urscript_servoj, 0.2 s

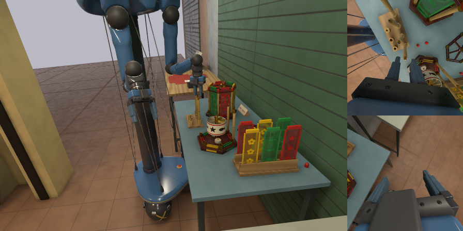R joints 31 -6 129 0 -92 -24, 424 -426 1097, 44 -27 -85, -18 -96 22, 94. L joints -17 -14 127 0 -112 -62, 323 143 1011, 0 0 -100, 98 20 0, 28. Torso joints 845. Base. Camera 1017 -905 1447, -60 68 -42, 77 63 -9
servoj([0.5495, -0.0982, 2.2505, -0.0010, -1.6033, -0.4237]) # right
rq_move(0) # right
servoj([-0.2949, -0.2527, 2.2114, -0.0052, -1.9572, -1.0762]) # left
rq_move(179) # left
set_torso([0.845])
set_base([0.000, 0.000, 0.0000])

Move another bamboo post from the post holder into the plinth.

servoj([-0.2882, -0.2745, 2.1484, -0.0016, -1.8713, -1.0813]) # left
set_base([0.000, 0.000, 0.0001])
